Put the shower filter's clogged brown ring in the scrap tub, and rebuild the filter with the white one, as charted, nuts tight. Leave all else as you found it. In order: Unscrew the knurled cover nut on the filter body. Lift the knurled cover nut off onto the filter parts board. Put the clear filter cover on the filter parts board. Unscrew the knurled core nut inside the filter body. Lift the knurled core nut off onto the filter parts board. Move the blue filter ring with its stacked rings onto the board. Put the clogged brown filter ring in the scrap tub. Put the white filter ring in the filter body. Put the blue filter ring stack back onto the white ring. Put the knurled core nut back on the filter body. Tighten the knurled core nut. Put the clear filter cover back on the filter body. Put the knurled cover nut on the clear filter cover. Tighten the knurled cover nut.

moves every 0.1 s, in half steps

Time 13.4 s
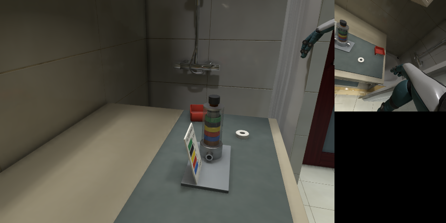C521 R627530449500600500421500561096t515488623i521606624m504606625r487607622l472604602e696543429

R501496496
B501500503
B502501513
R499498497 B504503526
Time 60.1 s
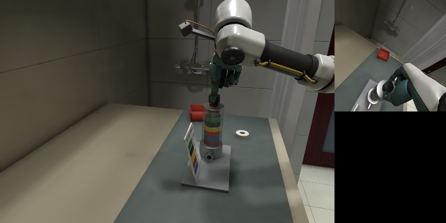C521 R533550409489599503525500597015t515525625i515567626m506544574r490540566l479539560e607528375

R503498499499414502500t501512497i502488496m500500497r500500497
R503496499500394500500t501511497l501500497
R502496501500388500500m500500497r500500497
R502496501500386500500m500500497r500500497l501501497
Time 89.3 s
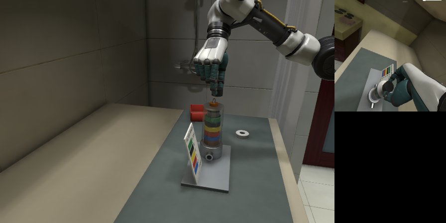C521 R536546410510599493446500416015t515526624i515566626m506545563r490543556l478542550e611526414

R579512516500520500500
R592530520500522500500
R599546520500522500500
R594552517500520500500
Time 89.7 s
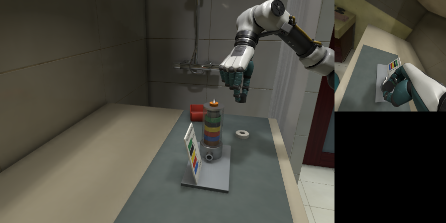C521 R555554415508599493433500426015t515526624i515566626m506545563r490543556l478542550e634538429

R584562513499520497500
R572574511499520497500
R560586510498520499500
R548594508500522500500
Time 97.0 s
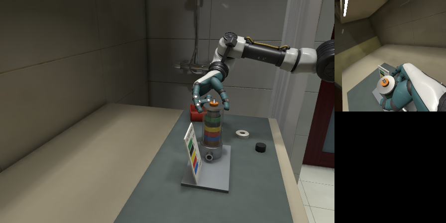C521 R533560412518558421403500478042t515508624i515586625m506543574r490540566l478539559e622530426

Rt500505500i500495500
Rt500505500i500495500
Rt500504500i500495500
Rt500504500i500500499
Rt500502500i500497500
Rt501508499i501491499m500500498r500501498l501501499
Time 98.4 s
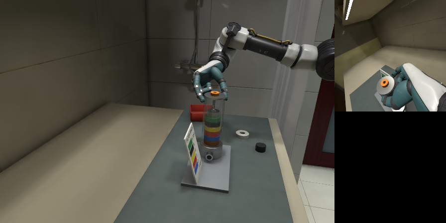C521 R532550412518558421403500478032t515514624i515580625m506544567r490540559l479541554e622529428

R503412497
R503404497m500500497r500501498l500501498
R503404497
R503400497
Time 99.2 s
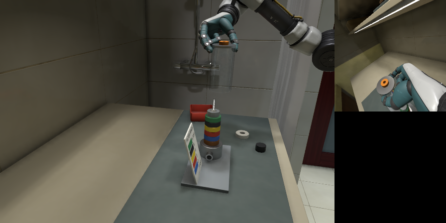C521 R536518407516559421402500480033t515514624i515580625m506545562r490542556l478542551e623523433

R551536435
R554564434498504499500
R551574437
R548582440500504500500
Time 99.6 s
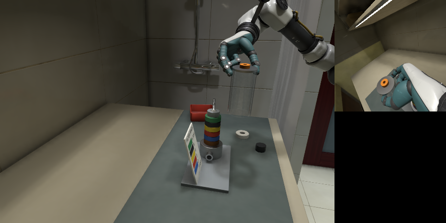C521 R547532393514558420402500483033t515514624i515580625m506545563r489542556l478542551e637536434

R545584441
R541588446500502500500
R537590451500502500500
R530598460500504500500
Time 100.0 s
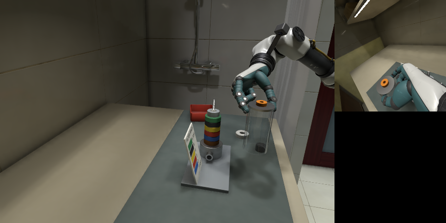C521 R555552383512558420401500485033t515514624i515580625m506545563r489542556l478542551e649547428

R525598468
R517586480500504500500
R508568488
R504546495
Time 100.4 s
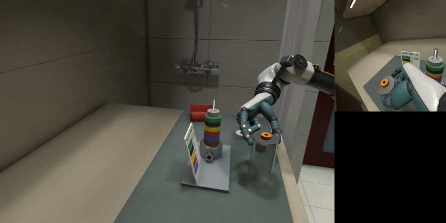C521 R558570379510558419401500487033t515514624i515580625m506545563r489542556l478542551e657554420

R501528498
R501510498
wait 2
Rt500509499i501491499
Rt501500500i500499500
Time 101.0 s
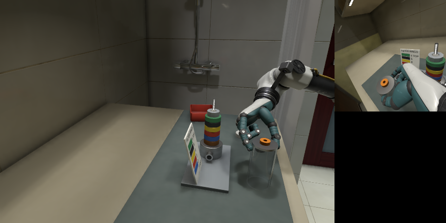C521 R558572379510558419401500487035t516513624i515581625m506545563r489542556l478542551e657555419

Rt500498500i500502500
R500498500t500496500i500504500
R498490512t500490500i500510500m500499503r500499502l500500501
R497478527t499490500i500510500m500499506r501497503l500500503
R494468542t499494500i500505500r500498506l500499503
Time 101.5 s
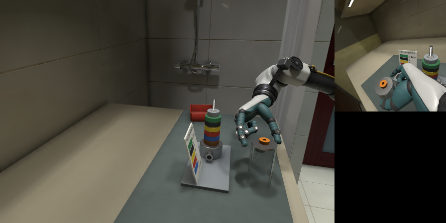C521 R557570383511558419401500487049t515504625i515591625m506544567r490540558l478541553e657553422

R494464551500504500500m500500506r500499504l501498506
R496468543504514495500m500500505r500500503l501499503
R499476527508524490500m500499505r500500502
R502480520510530489500r500500502l500500502
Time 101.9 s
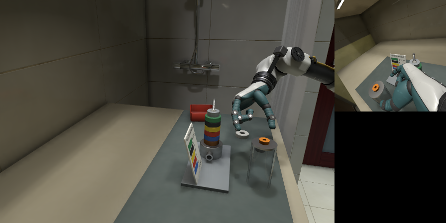C521 R556564392503561421400505500048t515504624i515590625m506544573r490540562l478540557e658549430

R503482518511532487500r500500502
R500480519511532487500r500500502
R499480521511532487500r500500502
R499480521508532488500r500500502l501500501
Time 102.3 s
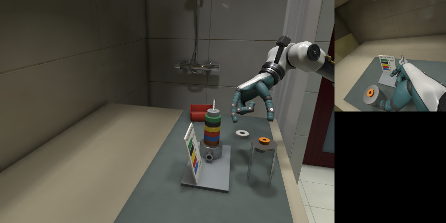C521 R556561397491567426404514524048t515504624i515590625m506543574r490540565l478540559e661549430

R500482519509532486500
R500482519511532487500l501499501
R497480520511532487500
R498480518511532487500
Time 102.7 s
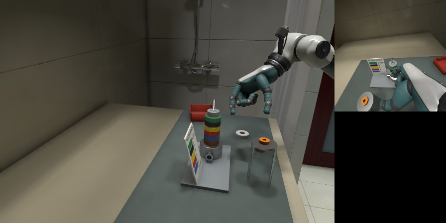C521 R555558402481573434414520547048t515504624i515590625m506543574r490540566l479539560e660551426

R498480518511532487500
R496482518511532487500
R494484517511532487500
R493484515511532487500
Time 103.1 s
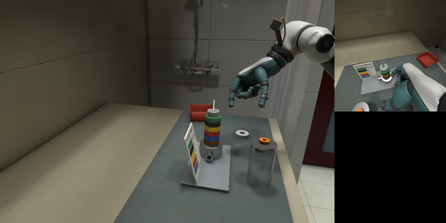C521 R554555407474580445430524568048t515504624i515590625m506543574r490540566l479539560e653555417

R492486512511534487500
R491488509511534485500
R489490507511532485500
R486490504511532487500
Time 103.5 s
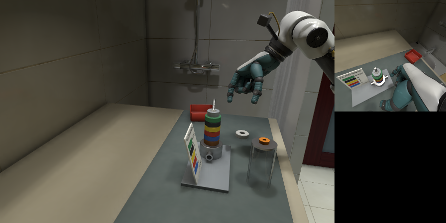C521 R551553410471586458452524584048t515504624i515590625m506543574r490540566l479539560e642556402

R484490503511532487500
R484492503511532487500
R483494501511532487500
R481496500511532487500
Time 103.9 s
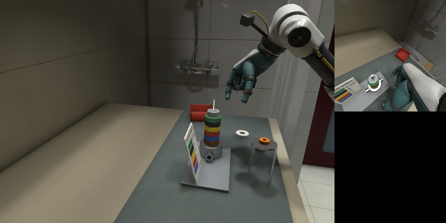C521 R548552412471591472475521595048t515504624i515590625m506543574r490540566l479539560e632552389

R480494497511532487500
R479496495511532487500
R477498494511532487500
R475500492511534487500
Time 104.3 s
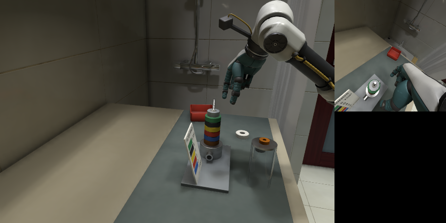C521 R543552412475596485501515599048t515504624i515590625m506543574r490540566l479539560e623546381

R475500492511534487500
R474500489511532487500
R472502490511532487500
R474502489510530489500
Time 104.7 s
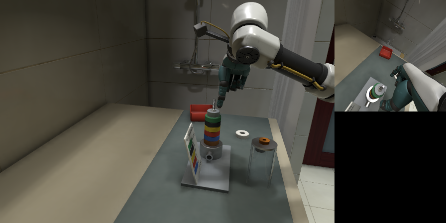C521 R537553410483599498526506596048t515504624i515590625m506543574r490540566l479539560e613536377

R476500490508528490500
R482500492507522492500
R489498494504514493500
R497498497
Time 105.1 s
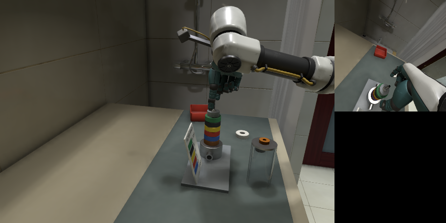C521 R533554409489599504539500592048t515504624i515590625m506543574r490540566l479539560e606527375

R501496498500502500500
hold
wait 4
R501498498
hold
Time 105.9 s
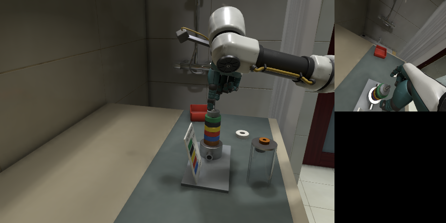C521 R533554410489599504540500592048t515504624i515590625m506543574r490540566l479539560e605526376

hold
R503496499
hold
R503502497500502500500t500511500i500489500
R503512497500504500500
R503520497500506500500t500511500i500489500
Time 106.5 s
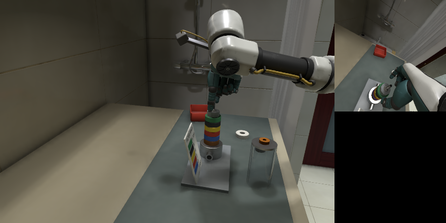C521 R533556409489599504541500591034t515512625i515580625m506543574r490540566l479539560e605526376

R503520497502510501500t500501500i500498500
R503516497502512501500t501507499i501493499m500500499r500501498l500500499
R501512496500512500500t500502500i500498500m500500501r500501500l500501500
R501506498500508500500t500499500i500499500l500501500
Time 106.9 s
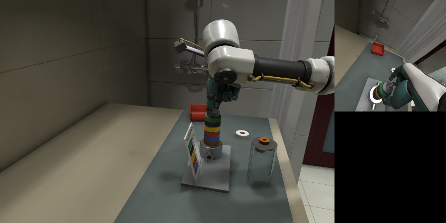C521 R533560409490599506549500587027t515517624i515576625m506543574r490541565l479539559e605525376

R503500499t500500501i500501500r500500501l500500501
Rt500501500
Rt500502500
hold
Rt500505500i500496500
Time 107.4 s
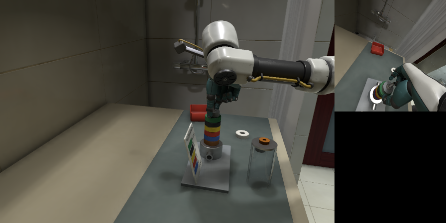C521 R533561409490599506549500587027t515517625i515576625m506543575r490541566l479539560e604524376

hold
Rt500505500i500496500
Rt500505500i500496500
Rt500504500
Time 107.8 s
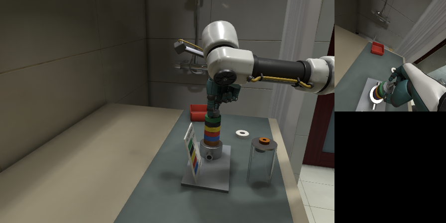C521 R533561409490599506549500587020t515523625i515571625m506543575r490541566l479539560e604524376

Rt500500499i500496501
Ri500496500
R503496499t500499500i500496500
Ri500498499
Rt501509499i501491498m500500498r500500499l500500499
Rt501517496i502484495m500500497r500500497l501500497
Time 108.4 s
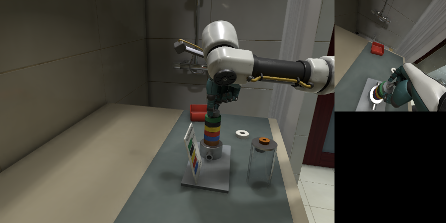C521 R533561409490599506549500587018t515522625i516568625m506543574r490540566l478539560e604524376

Rt502522494i503479493m500500497
R501496496500492500500m500500497r500500497
R501496496500476500500i503479493m500500497r500500497l501500497
R501496498499450502500m500500497
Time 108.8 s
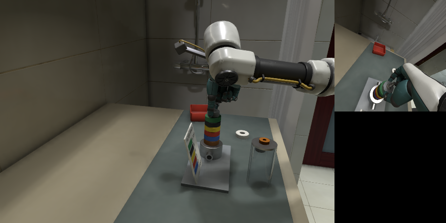C521 R533561409490599505543500590015t516525624i516567625m506543570r490540562l479539557e606527375

R503496499499422502500m500500497r500500497
R503496497500426500500m500500497r500500497l500500498
R503496497502462501500
Rm500500497r500501497l500500498
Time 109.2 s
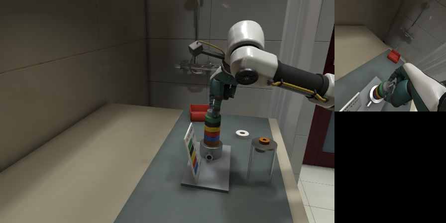C521 R533561409488599500500500600015t516525624i516567625m506543567r490540559l479539554e615538375

R501496496500498500500
hold
Rm500501498r499501499l500501499
R503496497500476500500
